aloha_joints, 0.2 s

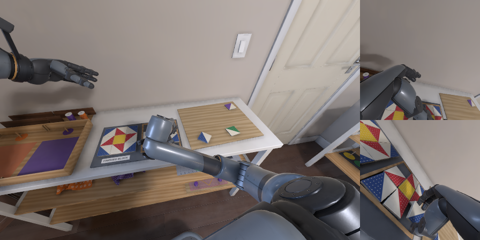R joints 24 27 -42 120 -6 -112 51, 511 -154 51, -4 -32 -95, 97 -22 4, 43, tips 17 15 123, 26 76 125, 6 74 124, -14 43 58. L joints 52 45 -9 90 -102 79 -122, 608 78 338, -7 -81 -58, -99 -3 17, 96, tips 17 13 122, 29 -106 124, 6 -107 125, -18 -107 121. Torso joints 590. Camera 127 -33 530, 68 -29 -68, -39 -92 0
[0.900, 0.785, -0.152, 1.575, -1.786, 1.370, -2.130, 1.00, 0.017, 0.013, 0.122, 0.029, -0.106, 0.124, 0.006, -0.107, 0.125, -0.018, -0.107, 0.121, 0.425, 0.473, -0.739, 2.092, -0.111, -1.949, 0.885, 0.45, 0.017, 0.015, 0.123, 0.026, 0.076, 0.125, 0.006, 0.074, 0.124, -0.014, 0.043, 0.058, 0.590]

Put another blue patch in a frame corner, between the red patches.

[0.898, 0.786, -0.151, 1.575, -1.785, 1.370, -2.131, 1.00, 0.017, 0.013, 0.122, 0.029, -0.106, 0.124, 0.006, -0.107, 0.125, -0.018, -0.107, 0.121, 0.412, 0.398, -0.751, 2.018, -0.256, -1.987, 0.821, 0.30, 0.018, 0.021, 0.123, 0.026, 0.071, 0.124, 0.006, 0.072, 0.124, -0.013, 0.042, 0.058, 0.590]
